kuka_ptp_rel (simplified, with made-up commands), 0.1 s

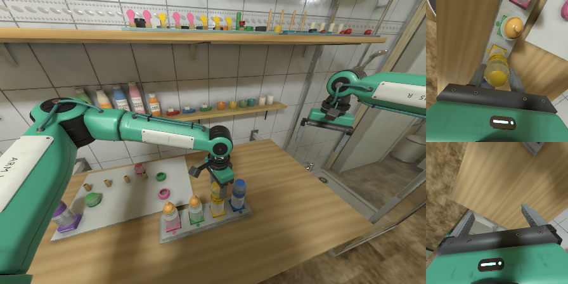R joints 132 54 -122 96 -67 90 -116, 581 -363 1167, 0 0 -100, 47 88 0, 110. L joints 106 18 -102 108 102 -78 28, 484 -8 1030, 0 0 -100, 86 51 0, 53. Torso joints 648. Base. Camera 145 1 1459, 83 2 -55, 3 -100 0

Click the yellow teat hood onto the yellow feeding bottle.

L: PTP_REL {A1 -0.07, A2 -0.01, A3 -0.03, A4 -0.06, A5 -0.06, A6 0.03, A7 -0.05}
L: GRIP(41.7)
